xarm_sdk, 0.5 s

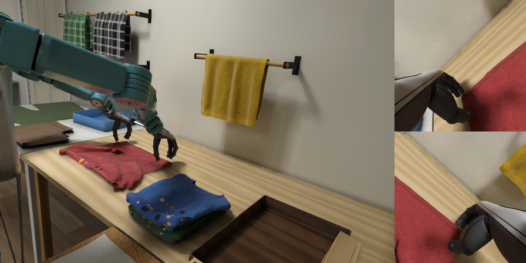R 632 -162 39, -1 0 -100, 99 -14 0, 42, tips 15 19 124, 22 75 125, 4 76 125. L 649 137 37, 0 0 -100, -100 1 0, 42, tips 15 -19 125, 21 -75 125, 4 -75 125. Base. Camera -112 -892 462, 76 58 -28, 62 -78 8
right.set_servo_cartesian([632.4, -162.1, 38.7, -179.7, 0.1, 81.8])
right.set_gripper_position(370)
right.move_thumb(14.7, 18.7, 124.4)
right.move_index(21.5, 75.3, 125.1)
right.move_middle(3.7, 75.5, 125.0)
left.set_servo_cartesian([649.0, 137.1, 37.3, 179.9, 0.1, -90.5])
left.set_gripper_position(368)
left.move_thumb(14.7, -18.5, 124.5)
left.move_index(21.0, -75.1, 125.4)
left.move_middle(4.2, -75.2, 125.4)
base.move(0.0, 0.0, 0.0)

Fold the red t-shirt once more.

right.set_servo_cartesian([633.1, -161.8, 16.8, -179.8, 0.0, 81.9])
right.set_gripper_position(371)
right.move_thumb(14.9, 18.4, 124.4)
right.move_index(21.5, 75.4, 125.1)
right.move_middle(3.7, 75.6, 125.0)
left.set_servo_cartesian([650.4, 137.7, 16.0, 180.1, 0.0, -90.5])
left.move_thumb(14.9, -18.7, 124.5)
left.move_index(21.0, -75.2, 125.3)
left.move_middle(4.3, -75.2, 125.3)
base.move(-0.1, 0.1, 0.0)
